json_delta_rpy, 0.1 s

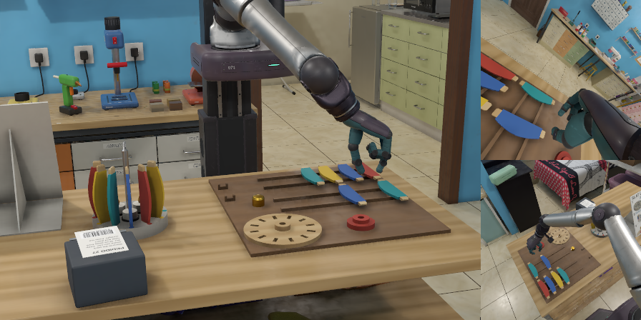R 675 160 98, 3 0 -100, 8 100 1, 13, tips 15 27 124, 15 67 125, 7 43 74, -10 40 66, -21 39 60. Base. Camera 1966 -395 561, -93 20 -30, 21 98 -3

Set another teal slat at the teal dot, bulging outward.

{"arm": {"position": {"x": 1.0, "y": 16.1, "z": -8.8}, "rotation": {"roll": 0.0, "pitch": 0.6, "yaw": 0.9}}}
